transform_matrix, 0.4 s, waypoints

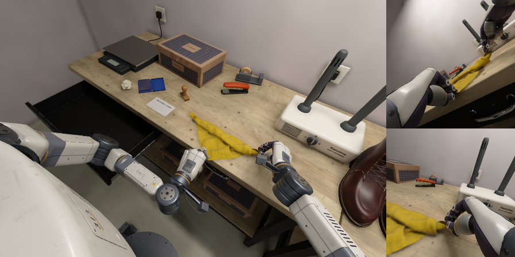R 621 -185 946, 30 50 -81, 94 0 34, 0, tips 15 43 124, 23 53 125, 6 54 125, -10 43 56, -22 42 51. L 486 -20 912, 74 10 -67, -66 -9 -74, 0, tips 14 -40 125, 24 -48 125, 6 -49 126, -10 -41 59, -21 -40 54. Base. Camera 166 -186 1510, 52 37 -77, 61 -79 3
right matrix: -0.174 0.939 0.297 0.621 0.866 0.002 0.500 -0.185 0.469 0.344 -0.813 0.946; gripper: 0.000; thumb: 0.015 0.043 0.124; index: 0.023 0.053 0.125; middle: 0.006 0.054 0.125; ring: -0.010 0.043 0.056; little: -0.022 0.042 0.051
left matrix: 0.138 -0.663 0.736 0.486 -0.990 -0.094 0.101 -0.020 0.002 -0.743 -0.669 0.912; gripper: 0.000; thumb: 0.014 -0.040 0.125; index: 0.024 -0.048 0.125; middle: 0.006 -0.049 0.126; ring: -0.010 -0.041 0.059; little: -0.021 -0.040 0.054
base: 0.000 0.000 0.000

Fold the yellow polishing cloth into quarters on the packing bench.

right matrix: -0.171 0.941 0.292 0.620 0.866 0.002 0.500 -0.184 0.470 0.338 -0.815 0.953; thumb: 0.016 0.052 0.120; index: 0.022 0.050 0.123; middle: 0.006 0.049 0.122
left matrix: 0.125 -0.684 0.719 0.489 -0.992 -0.097 0.080 -0.018 0.015 -0.723 -0.691 0.925; thumb: 0.017 -0.055 0.120; index: 0.022 -0.041 0.122; middle: 0.006 -0.043 0.123; ring: -0.010 -0.042 0.057; little: -0.021 -0.041 0.052
